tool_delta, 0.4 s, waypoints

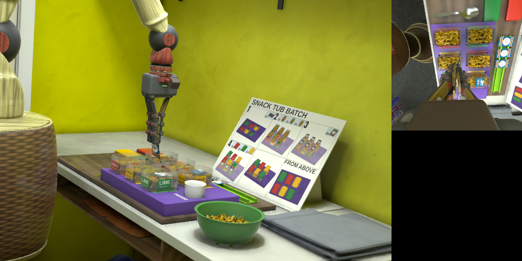R -80 364 1809, 0 100 0, 83 0 57, 1. Base. Camera 1314, 2 18 98, 100 -9 0

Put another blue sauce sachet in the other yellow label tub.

R502480543500500500499 B500500500
